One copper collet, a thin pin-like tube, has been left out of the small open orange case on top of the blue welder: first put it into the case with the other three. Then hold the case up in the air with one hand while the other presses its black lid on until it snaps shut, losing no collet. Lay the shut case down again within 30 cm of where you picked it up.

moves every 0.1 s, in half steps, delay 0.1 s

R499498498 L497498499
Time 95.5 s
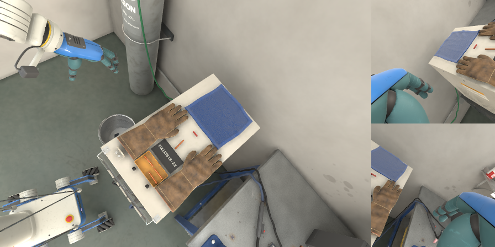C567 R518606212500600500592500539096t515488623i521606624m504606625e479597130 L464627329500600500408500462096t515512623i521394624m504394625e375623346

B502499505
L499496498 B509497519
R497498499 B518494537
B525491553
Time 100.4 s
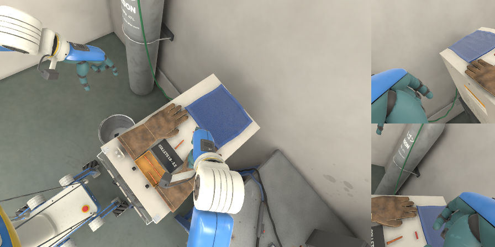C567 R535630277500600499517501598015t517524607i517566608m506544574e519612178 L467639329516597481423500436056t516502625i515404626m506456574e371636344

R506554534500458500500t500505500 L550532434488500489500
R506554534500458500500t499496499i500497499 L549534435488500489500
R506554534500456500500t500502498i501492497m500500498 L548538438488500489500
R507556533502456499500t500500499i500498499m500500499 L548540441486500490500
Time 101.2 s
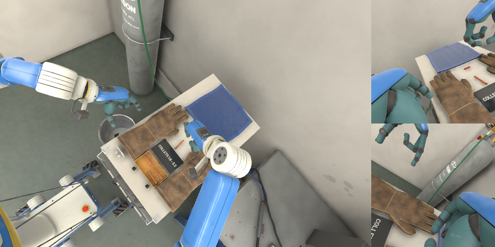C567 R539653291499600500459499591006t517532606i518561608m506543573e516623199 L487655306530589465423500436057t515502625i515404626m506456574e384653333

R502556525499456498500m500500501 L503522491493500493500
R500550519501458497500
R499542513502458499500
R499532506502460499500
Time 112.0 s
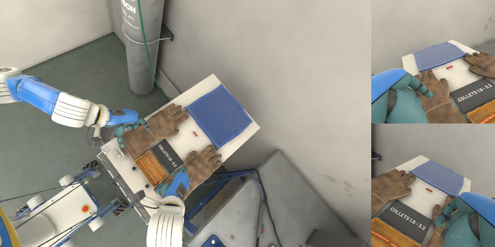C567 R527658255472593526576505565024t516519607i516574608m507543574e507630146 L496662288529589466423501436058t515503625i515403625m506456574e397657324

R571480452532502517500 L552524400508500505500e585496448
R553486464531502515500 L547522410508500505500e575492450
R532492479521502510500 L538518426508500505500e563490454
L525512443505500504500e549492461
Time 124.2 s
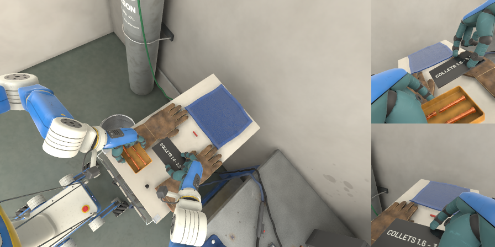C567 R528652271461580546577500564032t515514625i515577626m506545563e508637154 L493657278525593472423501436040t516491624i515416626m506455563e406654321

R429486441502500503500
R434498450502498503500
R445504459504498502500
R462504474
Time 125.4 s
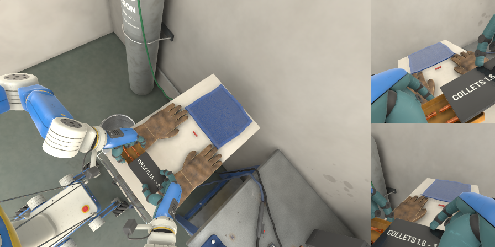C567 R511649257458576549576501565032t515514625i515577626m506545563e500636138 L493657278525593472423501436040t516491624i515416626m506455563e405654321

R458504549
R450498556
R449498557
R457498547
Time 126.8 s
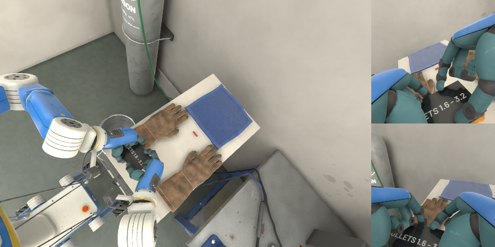C567 R499651272456574550576501566032t515514625i515577626m506545563e504644153 L493657278525593472423501436041t516491624i515416626m506455563e406654321

Rt500499500i500503500m500499507
R496498500t500489500i500513500m500499507
Rt500487500i500514500m500500506
Rm500500506
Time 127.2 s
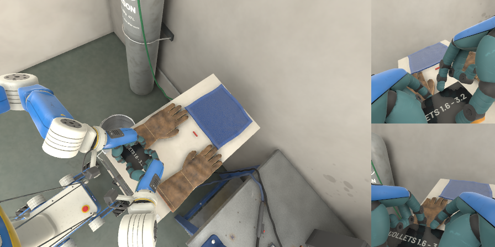C567 R499652272456574550576501565036t515512625i515582626m506544569e504644153 L493657278525593472423501436041t516491624i515416626m506455563e406654321

Rt500496500m500500504
hold
R497494499
R499480498
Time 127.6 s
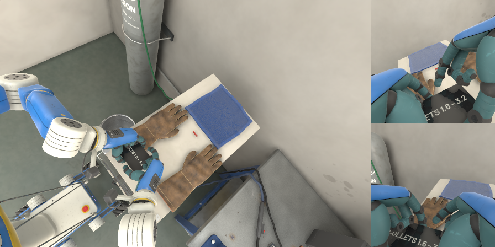C567 R498652272456574550576501566051t515502625i515592626m506544574e504644153 L493657278525593472423501436041t516491624i515416626m506455563e406654321

R506466491
R523460469
R539464449
R531476456
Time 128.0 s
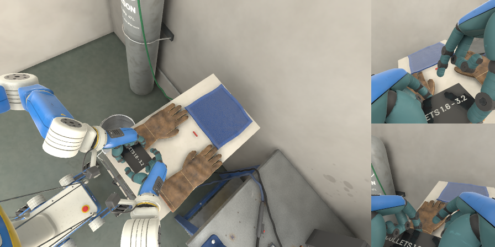C567 R502646269456574550576501565051t515502625i515592626m506544574e505641151 L493657278525593472423501436041t516491624i515416626m506455563e406654321

R514488477
hold
hold
hold
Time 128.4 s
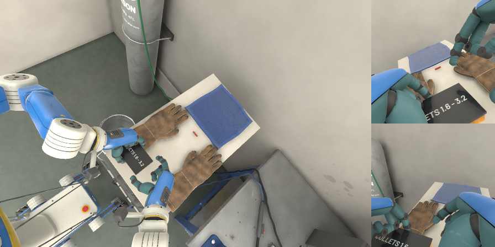C567 R505644264456574550576501566051t515502625i515592626m506544574e504637145 L493657278525593472423501436041t516491624i515416626m506455563e405654321

hold
hold
Rt500499500i501502500m500500504
Rt500495500i502507500m499503521
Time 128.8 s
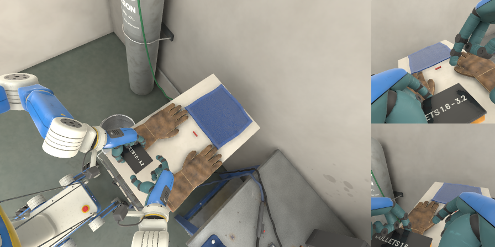C567 R505644265456574550576501566051t515502625i515592626m506544574e504637145 L493657278525593472423501436041t516491624i515416626m506455563e405654321

Rt500490499i504511499m498525542
Rt500488498i505508499m498548543
Ri504507499m499557527
Rm500533510
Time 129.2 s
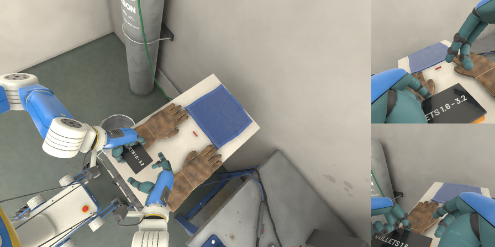C567 R505645265456574550576501566091t515490623i521604625m504587625e504637145 L493657278525593472423501436041t516491624i515416626m506455563e405654321

Rm500519501
Rm500507499
Rt500501501i500498501m500503499
R497492499506496494500t500518501i500484501m500490499 L497492502500504500500
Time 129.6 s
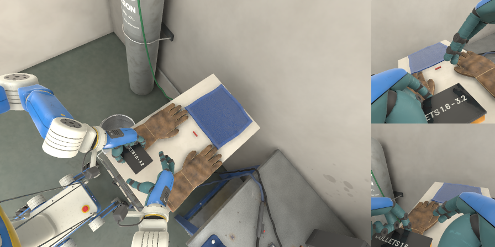C567 R505644265456574550576501566096t515488623i521606624m504605626e504637145 L493657278525593472423501436041t516491624i515416626m506455563e405654321

R495484496515490483500t500517501i500485501 L497484507500508500500
R494478494521486474500t500513501i500489500m500489500 L499474513500512500500
R495472492527484471500t500512500i500490500m500488500 L499466517501514497500
R493470493527482471500t500514500i500488500m500488500 L499460517501514497500
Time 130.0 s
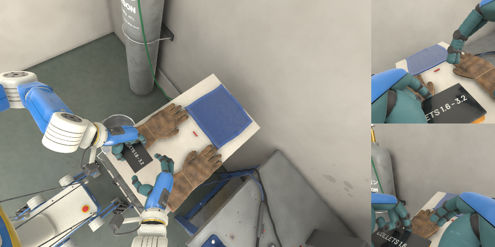C567 R505642264461574555570486570071t515505625i521590626m504593625e502638142 L494654279523593471420501440040t516491624i515416626m506455563e405653323

R494470494527482471500i500489500m500488500 L500458519500514500500
R495470496527484471500t500509500i500489500m500488500 L500456519500514500500
R493472497527484471500t500502500i500495500m500490500 L501456523500514500500
R492472498527482471500t500502500i500496500m500495500 L500456522500514500500
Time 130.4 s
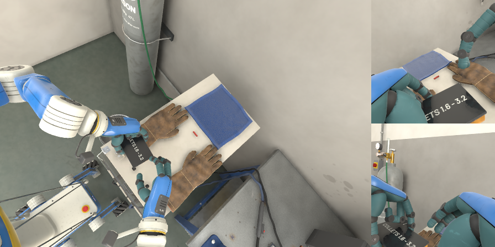C567 R505636263469570565555458572040t515519625i521574626m504575625e496640137 L494646283520593469414502449040t516491624i515416626m506455563e406648326

R491472501527482471500i500497500m500499500 L501456521500514500500
R494472502527482471500t501508499i500493499m500498499 L500456519499514498500
R492474503525484472500t500503499i500497499 L500456522499514498500
R493474504525484472500t499500500i500502500m500499500 L500456522500514500500
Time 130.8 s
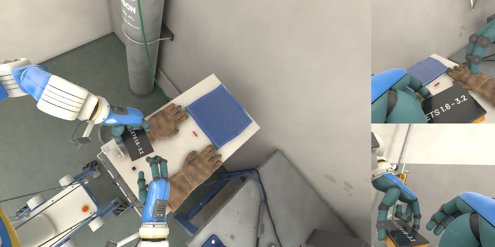C567 R504632263473564572540440569033t516523624i521569625m504573625e495642135 L495639286518593467410502456040t516491624i515416626m506455563e406645328

R491474508527482471500t500497501 L500456522502514499500
R492474510527482471500 L500458519502514499500
R490474511527482471500 L499460517500514500500
R490476511527484471500 L500466514500514500500
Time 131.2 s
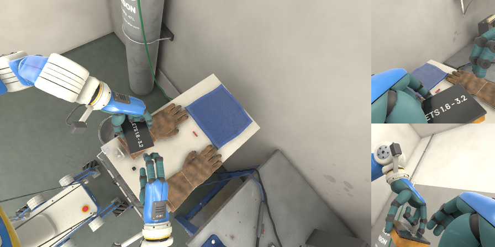C567 R503626265476555580517421559036t515521625i521572625m504572625e491653141 L495630291515593466406502466040t516491624i515416626m506455563e408639331

R490478511528482470500 L499472513500514500500
R490482511527482471500 L498482508499512498500
R490484511525484469500 L496488505
R492488510520488475500
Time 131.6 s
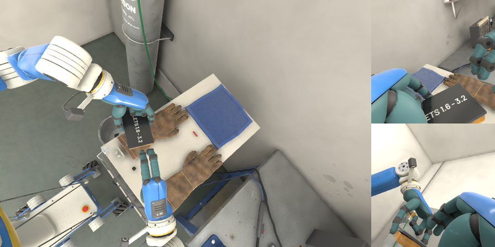C567 R502623268476545586495411545036t515521625i521572625m504572625e487666154 L496627292512592464404502473040t516491624i515416626m506455563e408637331

hold
hold
hold
R496498498500500500500
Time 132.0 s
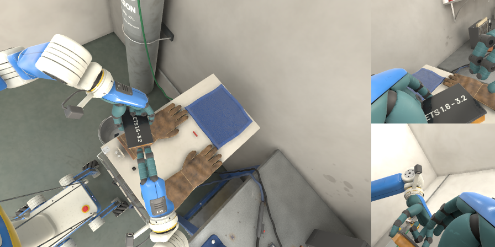C567 R502622268476542587489409541036t515521625i521572625m504572625e486668157 L495627292512592464404502473040t516491624i515416626m506455563e408637331

hold
L497498499
L499498498
hold
hold
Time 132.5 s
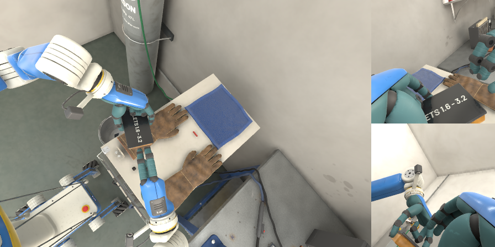C567 R502622268476542587489409540036t515521625i521572625m504572625e486668157 L496627292512592464404502473040t516491624i515416626m506455563e408637331

hold
R494510516512500504500 Lt501479498i501520497
R489522535523500506500 Lt502469495i502530494
R482530554531498508500 Lt502467494i503532493
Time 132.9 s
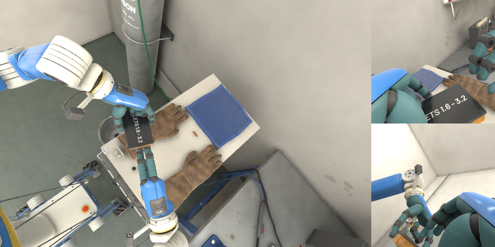C567 R502623270475538589490407537036t515521625i521572625m504572625e482673162 L496627292512593464404502473040t516491624i515416625m506455563e408637331

R479524563533500507500 Lt503466493i504532493
R475520568534500509500
R477514567531500508500
R481506555520500506500e465518568
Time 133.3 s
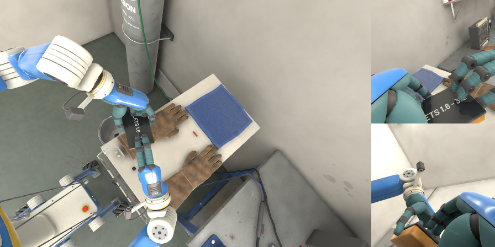C567 R499628282473516595496401515036t515521625i521572625m504572625e469683180 L496627292512592464404502473040t516490624i515416625m506455563e408637331

R485500540
R491498520 Lt501466493i503533493
R496498505
hold
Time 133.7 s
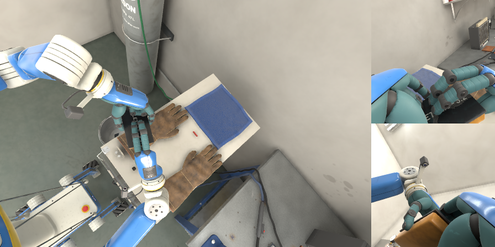C567 R496628289473509596497400509036t515521625i521572625m504572625e467684185 L496627292512592464404502473040t517490624i515416625m506455563e408637331

Rt500508500i500494500m500494500
Rt500512500i500488500m500488500
Rt500505499i500498500m500499500
Rt501514496i499492498m500496499
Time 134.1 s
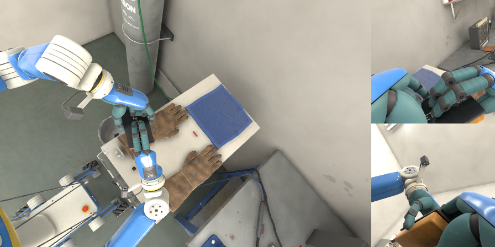C567 R496628289473509596497400509020t515529625i521565626m504565625e467684185 L496627292512592464404502473040t516490624i514416625m506455563e408637331

Rt502522492i499486495m500494497
Rt503529488i499480493m500489496
hold
Lt500466493
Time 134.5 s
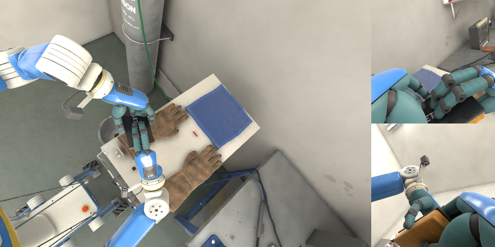C567 R496628289473510596497400509014t516534623i521563625m504564624e467684185 L496627292512592464404502473040t516490624i514416625m506455563e409637331

hold
hold
Rt503525489m501492497
Rt502524490i500483494
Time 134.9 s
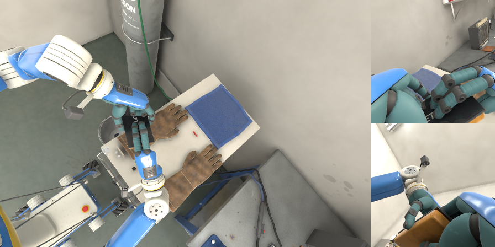C567 R496628289473510596497400509014t516534623i521563625m504564624e467684185 L496627292512592464404502473040t516490624i514416625m506455563e409637331

hold
Rt502523491i499484494m500493497
Ri499484494
Rt502522491
Ri500485494
Rm500493498
Rt502522492i499485495
Rt502522491
hold
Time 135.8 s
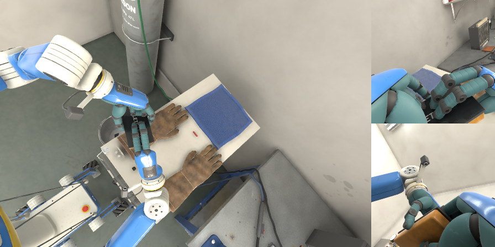C567 R496628289473510596497400509014t516534623i521563625m504564625e467684185 L496627292512592464404502473040t516490624i514416625m506455563e409637331

Lt500467493
Rt502521492
Ri500486495m501494497
Rt502520492
hold
Ri499486495
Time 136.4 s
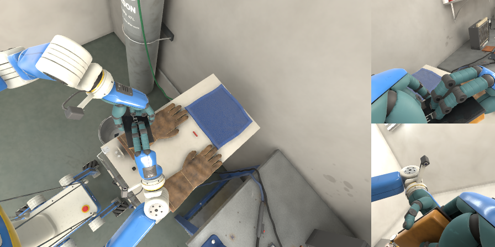C567 R496628289473510596497400509014t516534623i522563625m505564624e467684185 L496627292512592464404502473040t515491624i514416625m506455563e409637331

Rt502522492i499485495m500493498
Ri499485494
hold
hold
Rt502521491i499486495m500494497
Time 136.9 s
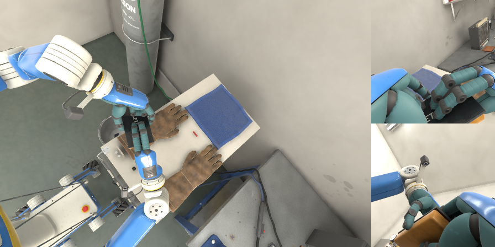C567 R496628289473509596497400509014t516534624i522563625m504563625e467684185 L496627292512592464404502473040t515491624i514416625m506455563e408637331

Rt502521492
Ri499487496m500494498
Rt502522492i499486495m500494498
hold
hold
Rt502521492
Ri499486495
hold
Rt502520492
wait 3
Lt499466493
Rt502521492
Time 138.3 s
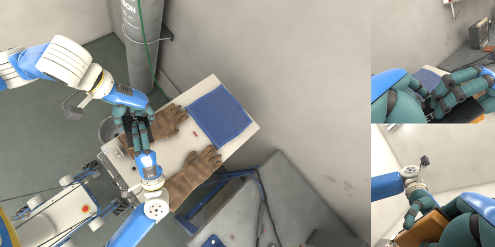C567 R496628289473510596497400509014t516534624i521563625m504564625e467684185 L496627292512592464404502473040t515490624i514416625m506455563e409637331

hold
hold
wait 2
R498498497 Lt501467494i504533493
R498506497
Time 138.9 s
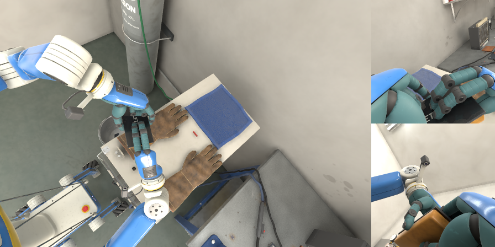C567 R496628289473510596497400509014t516534624i521563625m504564625e467684185 L496627292512592464404502473040t514490624i514416625m506455563e409637331

R498518497
R499526498t502520492e492504498
R499530498e496502493 L497492499502500499500
R499524498t502518493i500483494m500491497e499500491 Lt503466494
